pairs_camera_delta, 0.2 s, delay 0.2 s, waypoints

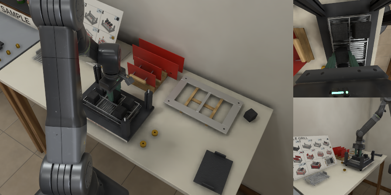R -132 -12 1160, -2 63 78, -54 65 -54, 37. Base. Camera 984, 2 -63 -78

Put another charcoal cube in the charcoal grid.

position x=+0 y=+0 z=+0 rotation rx=+0.4 ry=+0.3 rz=+0.5 grip=+19 | base forward=+0 left=+0 turn_left=+0.0
